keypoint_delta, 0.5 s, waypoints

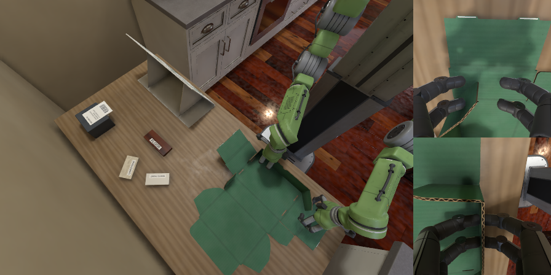R 299 788 248, 15 99 -4, 70 -8 71, 0, tips 18 -8 130, 18 6 130, -18 6 130, -18 -9 130. L 424 791 30, -9 99 10, -72 1 -69, 46, tips 18 31 130, 18 -31 131, -18 -32 131, -18 31 130. Base. Camera 1625, 2 91 41, 100 -2 0

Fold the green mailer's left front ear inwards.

R500501500501501501501501501t500517486i500474479m500475479r500526480 L433499542495500495502501501t500500500i500500500m500501500r500500500
